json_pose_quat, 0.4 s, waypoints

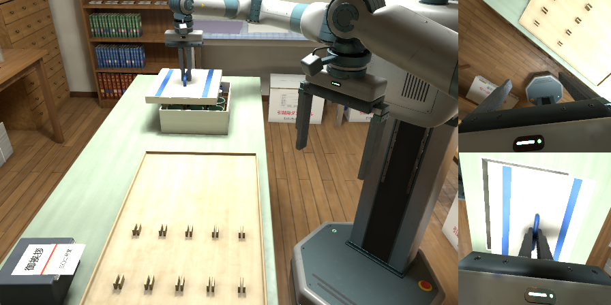R 322 -693 148, 0 0 -100, 70 -72 0, 11. L 550 66 257, 0 0 -100, 0 -100 0, 128. Base. Camera 1094 366 632, -58 -62 -53, -73 68 0
{"right": {"position": [0.322, -0.693, 0.148], "rotation": [0.000, 0.926, 0.377, 0.002], "gripper": 0.011}, "left": {"position": [0.550, 0.066, 0.257], "rotation": [0.001, -1.000, 0.000, 0.001], "gripper": 0.128}, "base": [0.000, 0.000, 0.000]}

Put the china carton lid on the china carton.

{"right": {"position": [0.314, -0.655, 0.145], "rotation": [-0.002, 0.928, 0.373, 0.001], "gripper": 0.000}, "left": {"position": [0.549, 0.066, 0.257]}, "base": [0.000, 0.001, 0.000]}
